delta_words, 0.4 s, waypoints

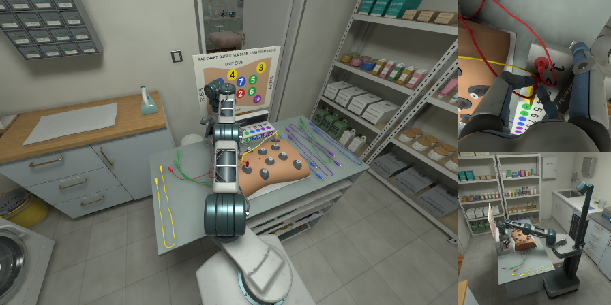R -31 586 718, 13 99 -1, 13 -1 99, 11, tips 0 -15 156, 98 0 156, 0 16 157, -98 0 156. Base. Camera 1570, 0 71 70, 100 0 0

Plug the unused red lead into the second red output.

R close 11t500506499i525500483m500492496r474500483 B500500500
